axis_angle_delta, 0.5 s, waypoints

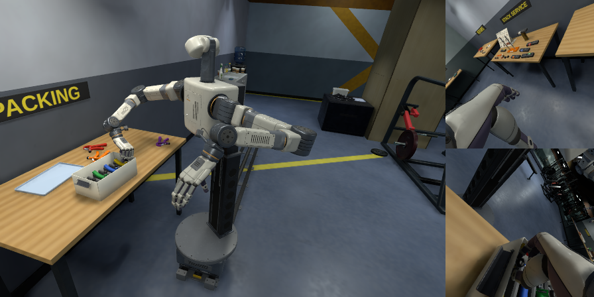R 438 -219 92, 21 14 -97, -57 82 -1, 12, tips 16 27 125, 15 66 126, 7 43 66, -10 43 59, -22 40 54. L 400 480 303, 0 1 -100, -100 -8 0, 96, tips 15 12 123, 21 -106 124, 4 -106 125, -13 -107 122, -28 -104 102. Base. Camera 688 1000 767, -55 -71 -44, -81 58 7

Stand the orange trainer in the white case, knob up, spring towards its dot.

right position: 0.3 -0.6 4.0; rotation: 0.05 0.13 -0.99 2.0; gripper: 1.1; thumb: -0.1 0.1 0.0; index: 0.0 0.0 0.0; middle: 0.0 0.0 0.8; ring: 0.0 -0.3 0.5; little: 0.1 -0.2 0.4
left position: 0.0 0.0 0.0
base: 0.0 0.0 0.0
